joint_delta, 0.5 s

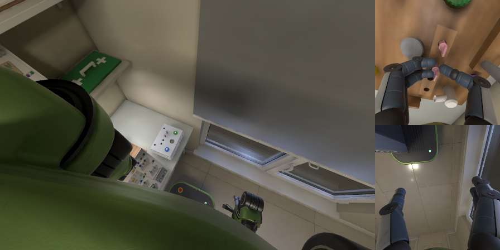R joints -1 -38 112 0 -108 0, 152 -219 119, 11 0 -99, 99 0 11, 126, tips 0 -75 146, 12 74 147, -12 74 147. L joints 83 12 52 -25 -28 -143, 119 695 30, 0 0 -100, -19 98 0, 5, tips 0 11 130, 12 -11 131, -12 -11 131. Torso joints 833. Base. Head 25 62. Camera 89 29 1040, 43 20 -88, 42 -91 0

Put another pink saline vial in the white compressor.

Ri500500500m500500500 L500500500500500500495t500496499i500504499m500503499 B500500500 E500500
